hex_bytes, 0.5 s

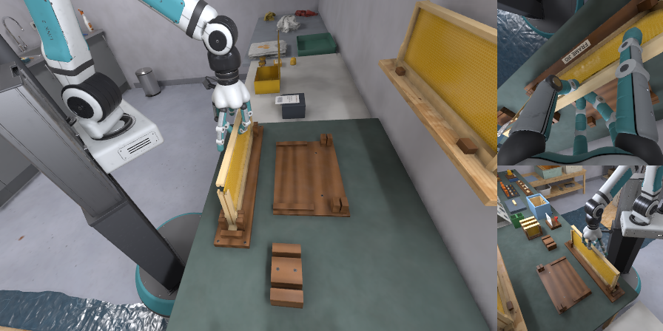R -89 383 559, -3 100 -1, 99 3 -13, 14, tips 0 -16 146, 95 -31 143, 7 12 145, -7 13 145, -89 -29 145. Base. Camera 1445, -9 69 71, 99 13 0

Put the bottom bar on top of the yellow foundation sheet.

8007EE891800800800FF880080080080080080080F7FF8067E47FE80D800800800800800800
